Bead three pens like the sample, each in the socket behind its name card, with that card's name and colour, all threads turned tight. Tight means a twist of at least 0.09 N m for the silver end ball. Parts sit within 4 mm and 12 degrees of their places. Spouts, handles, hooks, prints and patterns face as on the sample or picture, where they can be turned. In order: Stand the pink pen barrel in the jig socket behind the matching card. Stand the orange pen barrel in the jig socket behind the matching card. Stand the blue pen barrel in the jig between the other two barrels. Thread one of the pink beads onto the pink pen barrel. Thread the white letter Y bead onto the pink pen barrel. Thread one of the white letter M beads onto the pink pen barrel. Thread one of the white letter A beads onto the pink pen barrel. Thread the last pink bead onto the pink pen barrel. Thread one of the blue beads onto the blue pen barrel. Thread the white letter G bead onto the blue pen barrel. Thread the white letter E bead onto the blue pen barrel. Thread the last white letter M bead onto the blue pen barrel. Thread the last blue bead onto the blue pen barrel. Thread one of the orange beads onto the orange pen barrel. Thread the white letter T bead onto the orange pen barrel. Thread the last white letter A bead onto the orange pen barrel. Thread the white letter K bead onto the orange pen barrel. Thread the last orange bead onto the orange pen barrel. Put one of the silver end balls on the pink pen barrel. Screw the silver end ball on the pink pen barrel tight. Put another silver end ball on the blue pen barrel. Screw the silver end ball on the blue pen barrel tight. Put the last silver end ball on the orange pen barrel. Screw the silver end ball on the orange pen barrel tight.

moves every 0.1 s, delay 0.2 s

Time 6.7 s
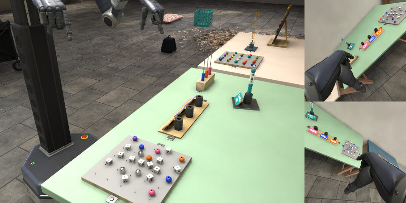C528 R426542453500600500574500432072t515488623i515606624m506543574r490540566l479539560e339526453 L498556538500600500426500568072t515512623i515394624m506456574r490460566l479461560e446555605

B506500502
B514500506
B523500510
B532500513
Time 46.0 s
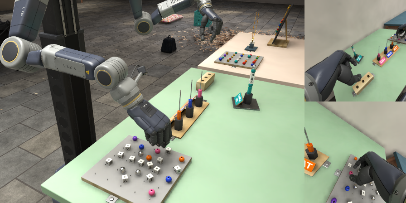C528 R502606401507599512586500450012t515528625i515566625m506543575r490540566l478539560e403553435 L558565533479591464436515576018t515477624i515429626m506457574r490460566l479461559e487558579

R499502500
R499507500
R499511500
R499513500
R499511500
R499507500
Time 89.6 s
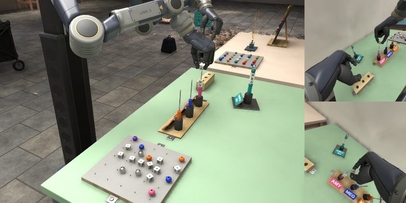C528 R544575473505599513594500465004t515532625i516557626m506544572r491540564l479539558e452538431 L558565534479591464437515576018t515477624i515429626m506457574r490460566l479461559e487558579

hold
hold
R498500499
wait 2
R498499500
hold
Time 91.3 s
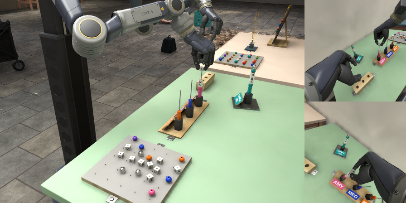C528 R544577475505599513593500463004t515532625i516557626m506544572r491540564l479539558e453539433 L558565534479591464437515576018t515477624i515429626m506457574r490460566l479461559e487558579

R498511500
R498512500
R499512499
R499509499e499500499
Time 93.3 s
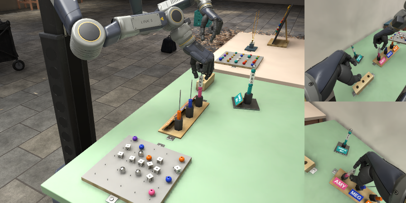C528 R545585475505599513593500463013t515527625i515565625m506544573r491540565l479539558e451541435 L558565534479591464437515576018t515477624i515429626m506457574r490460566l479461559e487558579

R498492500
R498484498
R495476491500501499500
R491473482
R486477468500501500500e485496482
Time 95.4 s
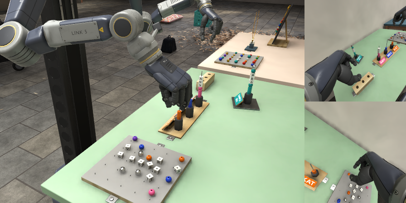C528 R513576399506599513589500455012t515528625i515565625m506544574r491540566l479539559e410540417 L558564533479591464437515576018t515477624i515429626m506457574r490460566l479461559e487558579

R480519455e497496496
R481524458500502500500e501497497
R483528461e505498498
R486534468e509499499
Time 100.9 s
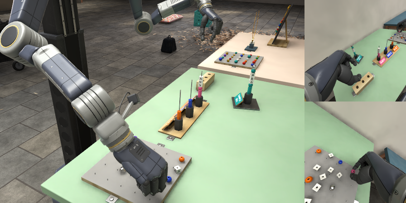C528 R499607362507599512587500450004t515532625i516558625m506544573r490541564l478539558e415540417 L558564533479591464437515576018t515477624i515429626m506457574r490460566l479461559e487558579

R511461530
R514466537
R516472541e497501502
R517475543e501501501
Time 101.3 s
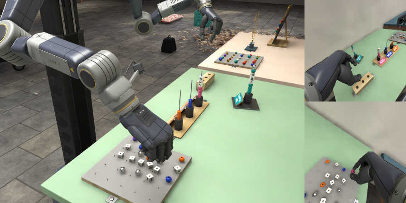C528 R502591372507599512587500450004t515532625i516558625m506544573r490541564l478539558e408539416 L558564533479591464437515576018t515477624i515429626m506457574r490460566l479461559e487558579

R518479545e505503502
R518482546e509504503
R518485547e512504503
R519487547e515504503
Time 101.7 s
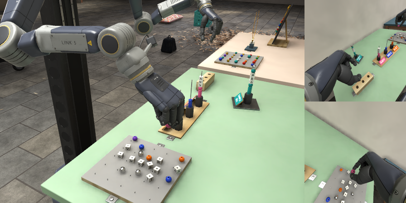C528 R510581391507599512587500450004t515532625i516558625m506544573r490541564l478539558e408540417 L558565533479591464437515576018t515477624i515429626m506457574r490460566l479461559e487558579

R519489547e518503503
R519490548e520503503
R519492548e522502504
R519493548e525502504
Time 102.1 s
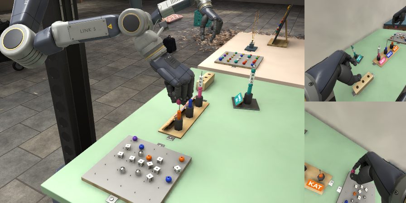C528 R518575411507599512587500450004t515532625i516558625m506544573r490541564l478539558e414542419 L558564533479591464437515576018t515477624i515429626m506457574r490460566l479461559e487558579

R519495548e527501505
R519496548e529500506
R519497548e530498507
R519498548e532497509
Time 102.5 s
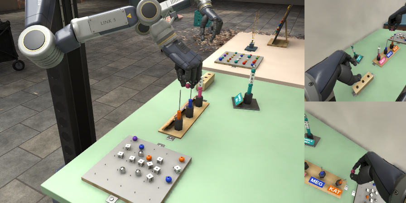C528 R527573432507599512587500450004t515532625i516558625m506544573r490541564l478539558e424543421 L558565533479591464436515576018t515477624i515429626m506457574r490460566l479461559e487558579

R519499548e533497511
R518500547500500499500e533496513
R518502546e533495515
R517504544e531495517
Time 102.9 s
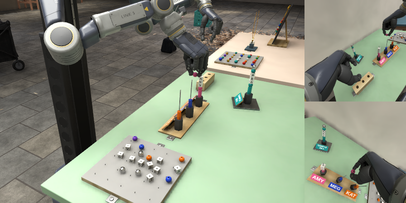C528 R535572453507599512587500450004t515532625i516558625m506544573r490541564l478539558e438542425 L558565533479591464437515576018t515477624i515429626m506457574r490460566l479461559e487558579

R513504535e525496515
R508503524
R504501513
R501500506
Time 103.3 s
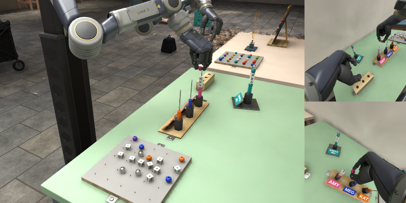C528 R542574471507599512587500450004t515532625i516558625m506544573r490541564l478539558e451540432 L558565534479591464436515576018t515477624i515429626m506457574r490460566l479461559e487558579

hold
hold
hold
hold
hold
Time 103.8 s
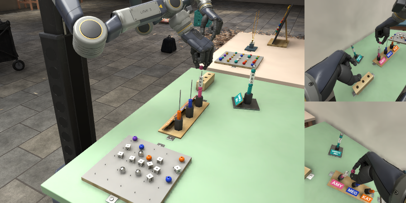C528 R543575473507599512587500450004t515532625i516558625m506544573r490541564l478539558e453539434 L558565534479591464437515576018t515477624i515429626m506457574r490460566l479461559e487558579

R498500499
hold
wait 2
R501500503
R502501506
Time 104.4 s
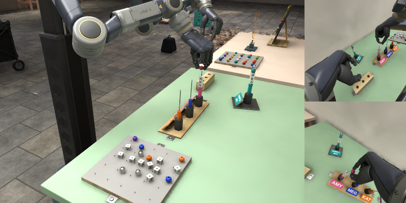C528 R543575473507599512587500450004t515532625i516558625m506544573r490541564l478539558e453540434 L558565534479591464437515576018t515477624i515429626m506457574r490460566l479461559e487558579

R502502506
R501503504
R500504502
R499505501
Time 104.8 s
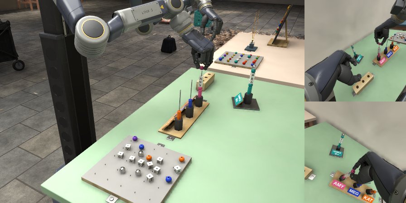C528 R544576475507599512587500450004t515532625i516558625m506544573r490541564l478539558e454539435 L558565534479591464437515576018t515477624i515429626m506457574r490460566l479461559e487558579

R499506500
R499507499
R498508499
R498508500
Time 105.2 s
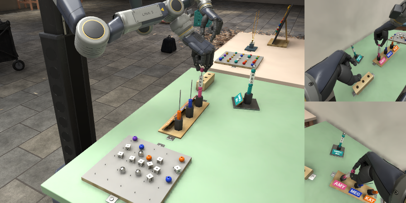C528 R545578476507599512587500450004t515532625i516558625m506544573r490541564l478539558e454540436 L558565534479591464437515576018t515477624i515429626m506457574r490460566l479461559e487558579

R499506500
R499504500
hold
hold
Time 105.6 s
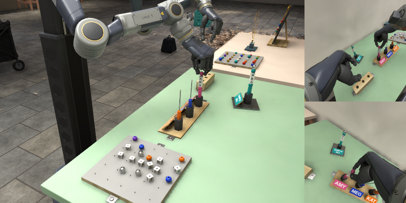C528 R545581476507599512587500450004t515532625i516558625m506544573r490541564l478539558e453541437 L558565534479591464437515576018t515477624i515429626m506457574r490460566l479461559e487558579

R499500499
hold
hold
R498499500500499500500t500501500i500499500
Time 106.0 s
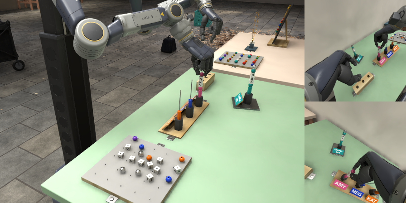C528 R545582475507599512587500450004t515532625i516558625m506544573r490541564l478539558e453541437 L558565534479591464437515576018t515477624i515429626m506457574r490460566l479461559e487558579

R498498500500498500500t500499500i500501500
R499493500t500498500i500502500
R498487499t500496500i499504500e504494495
R496476497t500495500i499505500e504491492
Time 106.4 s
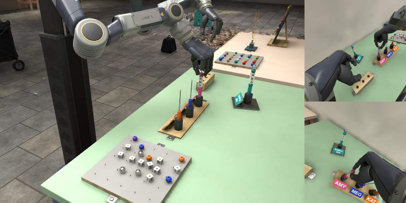C528 R544582476507599512588500452006t515531625i516559626m506544573r490541564l478539558e453541437 L558565534479591464437515576018t515477624i515429626m506457574r490460566l479461559e487558579

R493466492t500498500i499505500m500500501r500500501l500500501
R485465483
R477472472r500500501
R471484464r500500501e471504480
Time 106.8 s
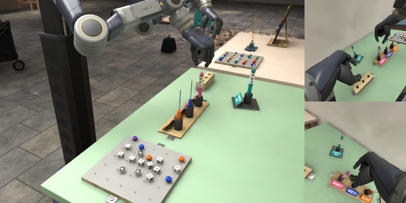C528 R543570473507599512588499452012t515527625i515564625m506544573r490541565l478539559e454538434 L558565534479591464437515576018t515477624i515429626m506457574r490460566l479461559e487558579

R468494461i500501500m500499501l501500500e463508482
R467502460e458511487
R467506460e455512492
R468510461500501501500e454512497
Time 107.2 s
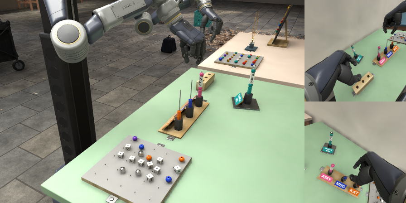C528 R531565457507599512588499452012t515527625i515565625m506544574r490541566l479539559e442540426 L558565533479591464437515576018t515477624i515429626m506457574r490460566l479461559e487558579

R468513462e455511501
R469516462e455510505
R469517461e456509508
R469519462e459507511
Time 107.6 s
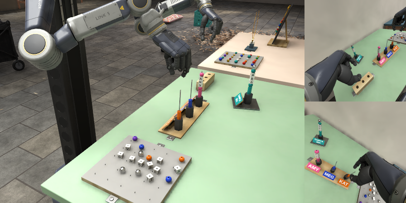C528 R517570440507599512587500451012t515527625i515565625m506543575r490541566l479539559e422546424 L558565534479591464437515576018t515477624i515429626m506457574r490460566l479461559e487558579

R470521464e462505512
R471524464500501500500e466503512
R472526465e470501511
R473530467e474500510
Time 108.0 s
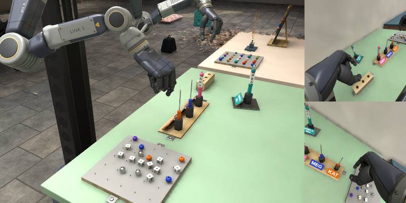C528 R503580422507599512587500451012t515527625i515565625m506543575r490541566l479539559e400549430 L558565533479591464437515576018t515477624i515429626m506457574r490460566l479461559e487558579

R475532470
R479536474
R483538480
R489532489
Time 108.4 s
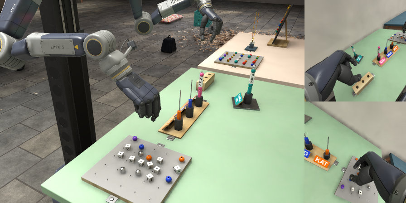C528 R494592410507599512587500450012t515527625i515565625m506543575r490541566l479539559e392549434 L558564533479591464436515576018t515477624i515429626m506457574r490460566l479461559e487558579

R495523496
R499514499
R499507500
hold
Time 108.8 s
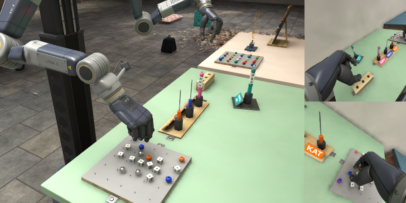C528 R490605405507599512587500450012t515527625i515565625m506543575r490541566l479539559e390550437 L558564533479591464437515576018t515477624i515429626m506457574r490460566l479461559e487558579

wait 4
R500499501
hold
R500499501
hold
hold
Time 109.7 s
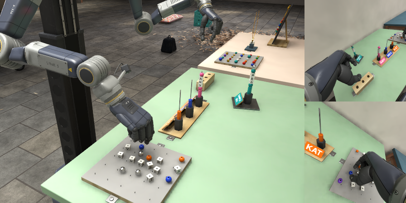C528 R490606405507599512587500450012t515527625i515565625m506543575r490541566l479539559e390551437 L558564533479591464437515576018t515477624i515429626m506457574r490460566l479461559e487558579

R500505500
R500510500
R499512500
R499512501e502500499
R499509501
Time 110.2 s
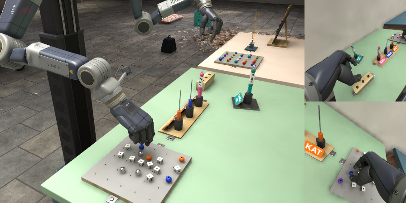C528 R491608405507599512587500450012t515527625i515565625m506543575r490541566l479539559e390551437 L558564533479591464437515576018t515477624i515429626m506457574r490460566l479461559e487558579

R499505500
hold
R499501500
hold
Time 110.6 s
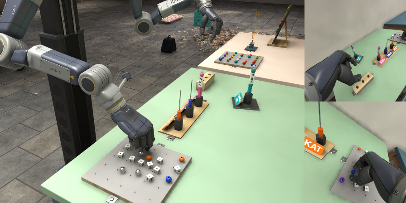C528 R491612405507599512587500450012t515527625i515565625m506543575r490541566l479539559e391551437 L558564533479591464437515576018t515477624i515429626m506457574r490460566l479461559e487558579

hold
R499500499
Rt500501499
R498500499
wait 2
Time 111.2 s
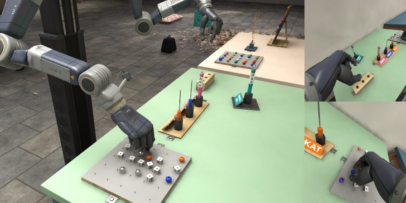C528 R491612405507599512587500450012t515527625i515565625m506543575r490541566l479539559e391551437 L558565533479591464437515576018t515477624i515429626m506457574r490460566l479461559e487558579

hold
Rt500503501i500495500
hold
Rt500504500i501494500
Rt500506500i501494500
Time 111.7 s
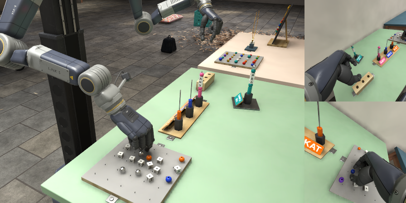C528 R491612405507599512587500450010t515529624i515564626m506543575r490541566l479539559e391551437 L558564533479591464437515576018t515477624i515429626m506457574r490460566l479461559e487558579

Ri501495500
Rt500501499i500498499m500500499
Rr500500499
Rm500500498l500500499
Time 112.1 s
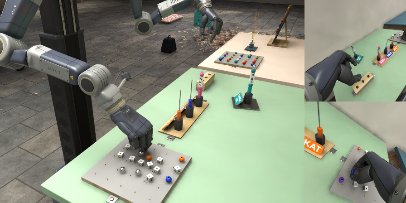C528 R490612405507599512587500450004t515532625i516559626m506543575r490541566l479539559e391551437 L558564533479591464437515576018t515477624i515429626m506457574r490460566l479461559e487558579

Ri500499500
hold
Rr500500499
R500498501
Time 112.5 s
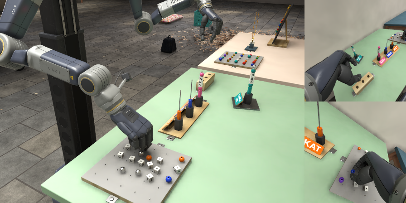C528 R491612405507599512587500450005t515531624i516559625m506543573r490540565l479539559e391551437 L558565533479591464437515576018t515477624i515429626m506457574r490460566l479461559e487558579

R500494501
R499487500
R499479500
R502469504
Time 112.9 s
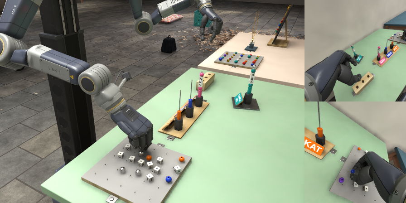C528 R491611405507599512587500450005t515531624i516559626m506543573r490540564l479539558e391551437 L558564533479591464437515576018t515477624i515429626m506457574r490460566l479461559e487558579

R507458510
R514455517
R520458524e516497487
R525463530e522498486
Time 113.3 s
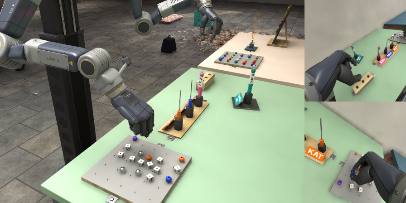C528 R492598407507599512587500450005t515531624i516559626m506543573r490540564l479539558e390550435 L558564533479591464437515576018t515477624i515429626m506457574r490460566l479461559e487558579

R528468534e528499486
R530472536e534499486
R531476537e538497487
R532481538e541495488
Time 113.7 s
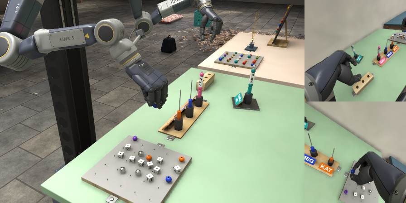C528 R503582419507599512587500450005t515531624i516559626m506543573r490540564l479539558e399549430 L558565533479591464436515576018t515477624i515429626m506457574r490460566l479461559e487558579

R533485540e544493491
R534491540e545493495
R534496541e545492499
R529501536e539493502
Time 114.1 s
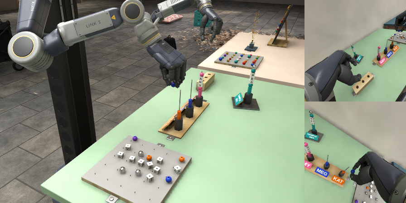C528 R519573438507599512587500450005t515531624i516559626m506543573r490540564l479539558e422546425 L558564533479591464437515576018t515477624i515429626m506457574r490460566l479461559e487558579

R521504527
R513505517
R506504508
R501502503
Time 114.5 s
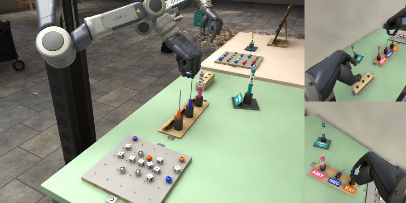C528 R529573451506599512587500450005t515531624i516559626m506543573r490540564l479539558e433544426 L558565534479591464437515576018t515477624i515429626m506457574r490460566l479461559e487558579

hold
hold
hold
hold
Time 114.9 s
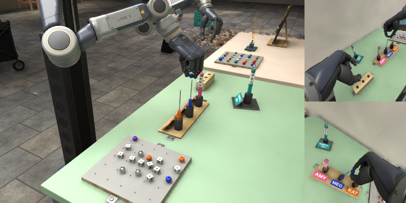C528 R531575453507599512587500450005t515531624i516559626m506543573r490540564l479539558e435544427 L558565533479591464437515576018t515477624i515429626m506457574r490460566l479461559e487558579

hold
R498500500
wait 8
R500500502
R502501505
R502503505
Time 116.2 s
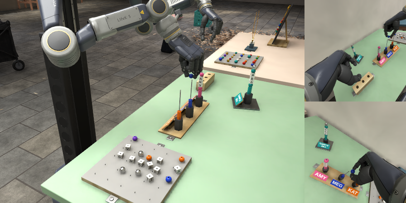C528 R531575453507599512587500450005t515531624i516559626m506543573r490540564l479539558e435545427 L558565533479591464437515576018t515477624i515429626m506457574r490460566l479461559e487558579

R501504503
R500504502
R499505501
R499506500
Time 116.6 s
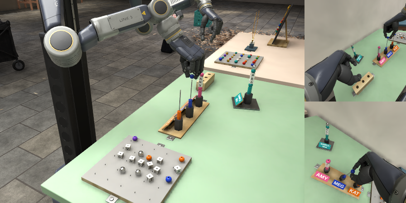C528 R532576455507599512587500450005t515531624i516559626m506543573r490540564l479539558e436545428 L558565534479591464437515576018t515477624i515429626m506457574r490460566l479461559e487558579

R499508500
R499512500
R498516499
R498517499
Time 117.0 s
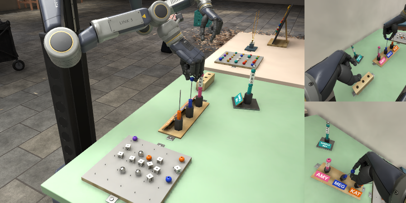C528 R533579455507599512587500450005t515531624i516559626m506543573r490540564l479539558e436546429 L558565533479591464437515576018t515477624i515429626m506457574r490460566l479461559e487558579

R499517500e497502502
R499518500e498502502
R499518499e497503503
R499518500
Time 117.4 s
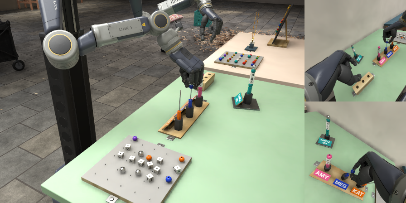C528 R532586455507599512587500450005t515531624i516559626m506543573r490540564l479539558e434548430 L558564534479591464437515576018t515477624i515429626m506457574r490460566l479461559e487558579

R499516500
R498512500
R498506500
R499502500
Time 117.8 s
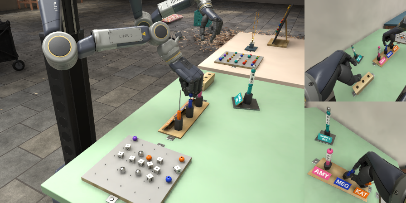C528 R533595455507599512587500450005t515531624i516559626m506543573r490540564l479539558e432550433 L558565534479591464437515576018t515477624i515429626m506457574r490460566l479461559e487558579

hold
hold
hold
R499499500500499500500t500501500
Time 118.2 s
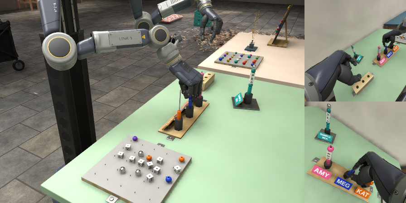C528 R532596455507599512587500450005t515531624i516559626m506543573r490540564l479539558e432550433 L558565534479591464437515576018t515477624i515429626m506457574r490460566l479461559e487558579

R499498500500498500500t500501500i500499500
R499494500t500498500i500502500
R498487499t500497500i500503500
R496474497t500496500i499504500
